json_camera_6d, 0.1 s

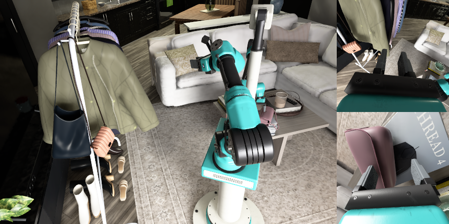R 761 -21 1983, 12 93 34, -88 -5 46, 82. L 124 -221 1050, -63 -15 76, 74 -41 53, 29. Camera 1360, -7 -82 -56
{"right": {"position": [0.761, -0.021, 1.983], "rotation": [-0.451, 0.353, -0.819, -0.884, -0.051, 0.465], "gripper": 0.082}, "left": {"position": [0.124, -0.221, 1.050], "rotation": [-0.236, -0.899, -0.368, 0.738, -0.412, 0.534], "gripper": 0.029}}

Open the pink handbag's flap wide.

{"right": {"position": [0.761, -0.026, 1.977], "rotation": [-0.450, 0.350, -0.821, -0.892, -0.133, 0.432], "gripper": 0.082}, "left": {"position": [0.124, -0.221, 1.050], "rotation": [-0.237, -0.900, -0.367, 0.738, -0.412, 0.534], "gripper": 0.030}}
